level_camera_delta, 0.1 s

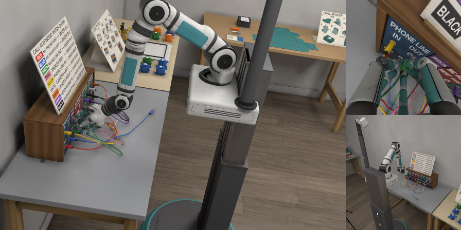R -278 1027 1393, -73 68 6, 29 22 93, 30, tips 0 -22 147, 21 -7 147, 14 19 147, -14 19 146, -23 -7 147. Camera 1169, 7 55 83, 99 -13 0

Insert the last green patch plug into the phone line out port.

R501501500500500500492t500503500i496501499m498497500r502497500l504501500
